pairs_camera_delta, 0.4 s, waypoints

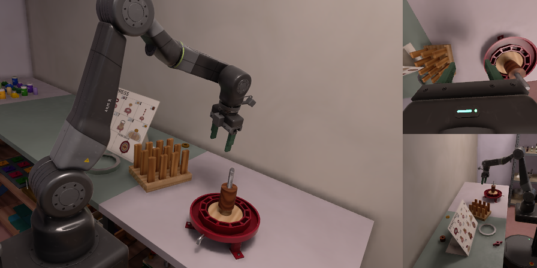R 66 26 996, -16 82 55, 57 53 -63, 70. Base. Camera 643, 11 -92 -38

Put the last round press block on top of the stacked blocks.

position x=+21 y=-19 z=+41 rotation rx=-8.5 ry=-16.0 rz=-19.2 | base forward=+0 left=+0 turn_left=+0.0
